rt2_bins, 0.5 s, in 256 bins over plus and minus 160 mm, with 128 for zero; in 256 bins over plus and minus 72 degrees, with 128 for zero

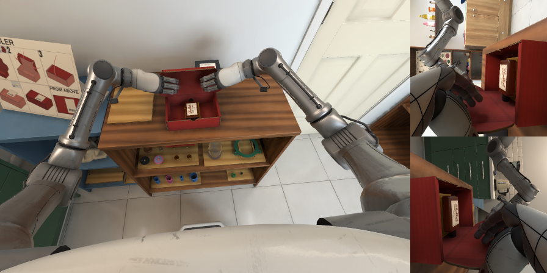R 695 -92 122, 60 45 -66, -49 86 14, 61, tips 12 11 134, 25 88 136, 6 88 135, -11 90 131. L 691 94 124, 62 -43 -65, 46 87 -14, 62, tips 12 -11 134, 24 -89 135, 6 -89 135, -11 -90 131. Base. Camera 125 -7 636, 53 -5 -85, -9 -100 0

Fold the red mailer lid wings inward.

0 116 136 127 125 134 93 112 128 129 128 128 128 128 128 128 128 128 128 128 116 120 127 130 134 163 112 128 127 128 128 128 128 128 128 128 128 128 128 128 128 128
